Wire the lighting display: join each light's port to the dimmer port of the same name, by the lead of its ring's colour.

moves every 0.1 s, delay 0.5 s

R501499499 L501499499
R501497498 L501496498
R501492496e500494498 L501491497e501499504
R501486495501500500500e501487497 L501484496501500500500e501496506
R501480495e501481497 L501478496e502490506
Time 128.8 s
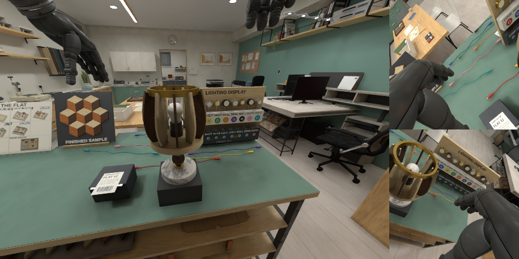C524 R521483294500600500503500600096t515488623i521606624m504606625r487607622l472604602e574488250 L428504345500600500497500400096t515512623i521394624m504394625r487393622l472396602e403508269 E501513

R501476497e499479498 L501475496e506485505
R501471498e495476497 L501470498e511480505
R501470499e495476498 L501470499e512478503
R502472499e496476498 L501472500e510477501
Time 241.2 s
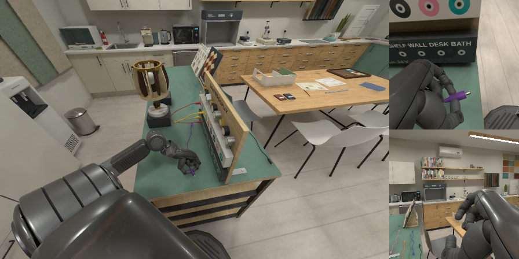C544 R623540262457549576544438565016t517525607i517568608m506543575r490540566l478539560e612603187 L492631321521587456417492445001t518465606i519443608m507455562r490458555l478458550e398607289 E535544

L452460502496486504500i505523482
L453460502496486503500
L457463503496485503500
L463468506495485503500
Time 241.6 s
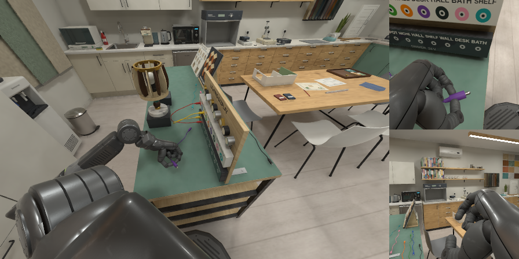C544 R623540262457549576544438565016t517525607i517568608m506543575r490540566l478539560e612603187 L474616322526587457430487430000t518464606i519443608m507455562r490457555l478458550e390602278 E535544

L484486508495486503500
L513510510495486502500
L537530510495486502500
L547537509496485502500t503479486i505521484
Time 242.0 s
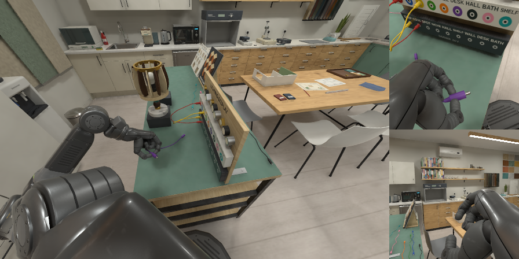C544 R623539262457549576544438565016t517525607i517568608m506543575r490540566l478539560e612603187 L456601322531586459446481418000t518464606i519443608m507455562r490457556l478458550e388599272 E535544

L548538508496485502500t503477484i505523482
L547537508496485501500
L546537508496485501500
L547537508497485501500
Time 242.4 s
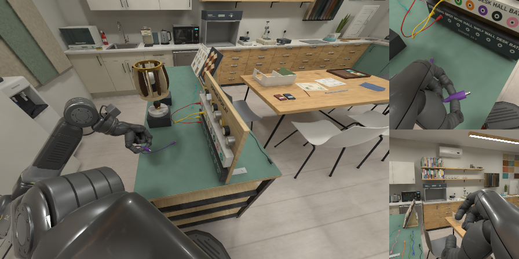C544 R623539262457549576544438565016t517525607i517568608m506543575r490540566l478539560e612603187 L458602325536585460464473411000t518464606i519443608m507455562r490457556l478458550e387597274 E535544

L546536509497485501500e521511541
L545536509496485500500e534528534
L546535509496485500500e544542525
L548534509496486500500e552546517
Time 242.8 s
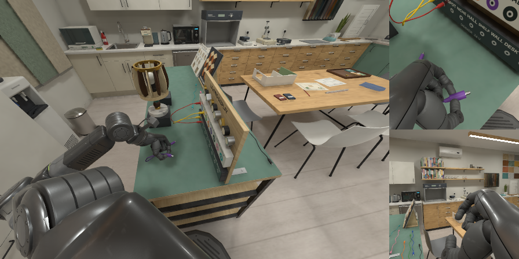C544 R623539262457549576544438565016t517525607i517568608m506543575r490540566l478539560e612603187 L476617328541583462482467407000t518464606i519443608m507455562r490457556l478458550e387594285 E535544

L548529508496487500500e554544511
L540521506497489500500
L527512504498493500500
L512504502t503478484i505522482
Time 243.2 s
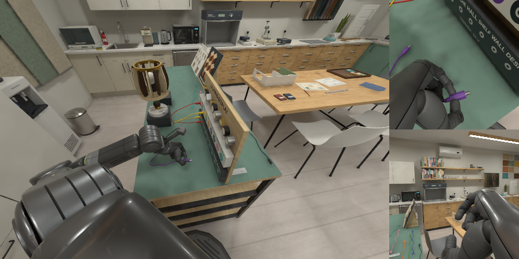C544 R623539262457549576544438565016t517525607i517568608m506543575r490540566l478539560e612603187 L494631331547582467501462408000t518464606i519443608m507455562r490457556l478458550e399602298 E535544

L503501501500499500500t503481488i504519486m500500499r500500499
Lt502486492i503515490m500499498r500499498l500499499
Lt501490494i502512493
L500499501m499500500r500500499
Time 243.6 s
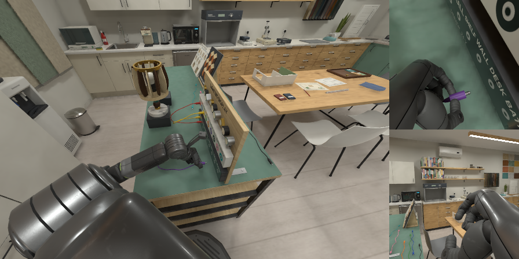C544 R623540262457549576544438565016t517525607i517568608m506543575r490540566l478539560e612603187 L509640333552580470515458411000t518464606i519443608m507455562r490457556l478458550e416616302 E535544

L503498501m500501501r500500501l501501501
L507496501500499500500
L509496502
L510497502t504489494m500500501
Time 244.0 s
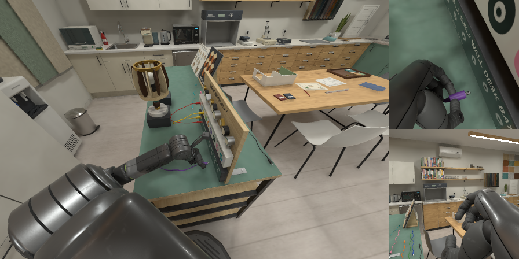C544 R623540262457549576544438565016t517525607i517568608m506543575r490540566l478539560e612603187 L511641334552580471515458411001t518465606i520443608m507454561r490456555l478457550e418617302 E535544

L510498503
L509499502
L507499502
L506499501t505488494i497511493r500501500
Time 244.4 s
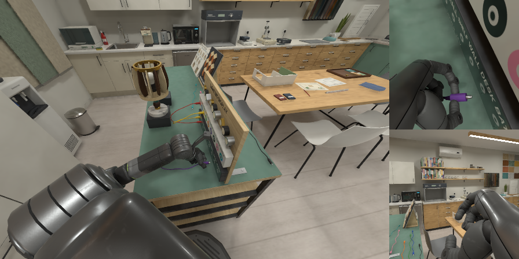C544 R623540262457549576544438565016t517525607i517568608m506543575r490540566l478539560e612603187 L513639334552580471516458411000t516465606i525445607m506455562r490456556l478458550e420618303 E535544

L505499501
L504499501
L505499501500499500500t505486492
L506499501t505483490i503514491
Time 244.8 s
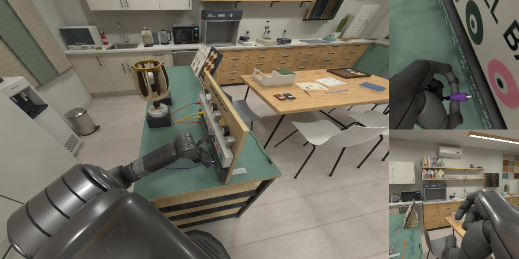C544 R623540262457549576544438565016t517525607i517568608m506543575r490540566l478539560e612603187 L516639334552580471516458411000t516465606i525445607m506455563r490456556l478458550e425619304 E535544

Lt505481489i504516489
Lt505479487i504518487
Lt506477485i505520485
Lt506476484i505521484
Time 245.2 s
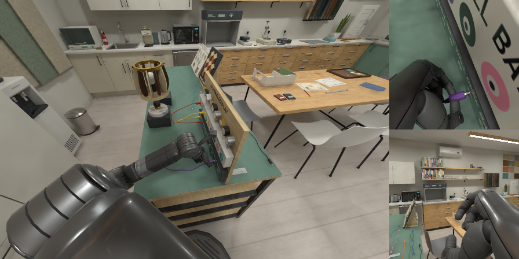C544 R623539262457549576544438565016t517525607i517568608m506543575r490540566l478539560e612603187 L518639335552581472517458411001t517465606i519444607m506455563r490457556l478458551e427620305 E535544

hold
L503499501
L498499501500501500500
L493500500
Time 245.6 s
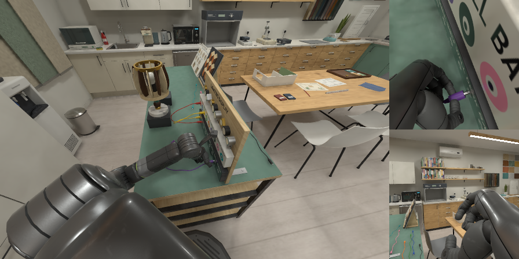C544 R623539262457549576544438565016t517525607i517568608m506543575r490540566l478539560e613603187 L518639335552581472517458411000t517465605i519444607m506455563r490457556l478458551e427620305 E535544

L491500500
L491500499t502479487i504519486
L493500500t501484491i503516490m500499499r499499498l500499499
L495500500t500488494i502512493m500499498
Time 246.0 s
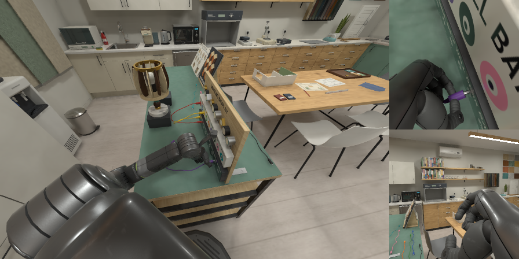C544 R623540262457549576544438565016t517525607i517568608m506543575r490540566l478539560e612603187 L517639335552580472517458411000t519465605i519444607m506455563r490457556l478458551e426620305 E535544

Lt500490496i502510494m500500499
Lt500490495i501511493r500500501l500500501
hold
hold
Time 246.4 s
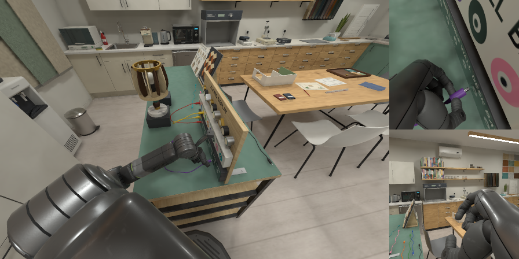C544 R623540262457549576544438565016t517525607i517568608m506543575r490540566l478539560e612603187 L514639334552581472517458411000t521464605i519444608m506455562r490457556l478458550e422619304 E535544

L501502499500500501500
L501505498
L502505499500501501500
L502504500499501501500
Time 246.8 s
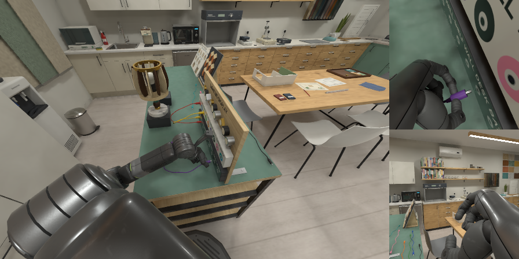C544 R623540262457549576544438565016t517525607i517568608m506543575r490540566l478539560e612603187 L513639334552581472517458411001t520465606i522444608m506455561r490456555l478457550e422619303 E535544

L504501501
L506499502
L507498502
L505497502
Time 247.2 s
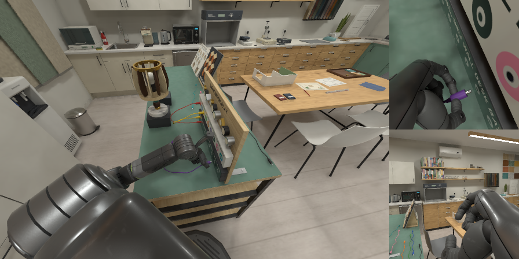C544 R623540262457549576544438565016t517525607i517568608m506543575r490540566l478539560e612603187 L514641333551581471517458411001t520465606i522444608m506455561r490456556l478457551e422619303 E535544

L503495502
L502493502
L502494502t503488494i500513491m500500501l501501500
L503496501t503485492i500515489
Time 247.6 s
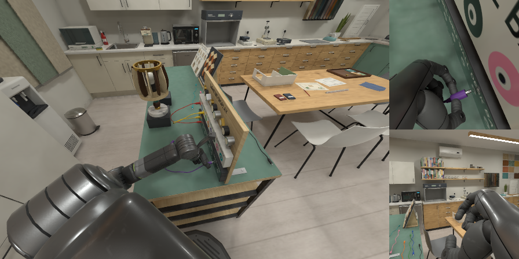C544 R623540262457549576544438565016t517525607i517568608m506543575r490540566l478539560e612603187 L516641334550581471516458411001t520465606i522444608m506455561r490456556l478457551e425620304 E535544

L504498501500499500500t504483490i502517487
L504499501t503480488i504518487
Lt504478486i505520485
Lt504476485i506521484
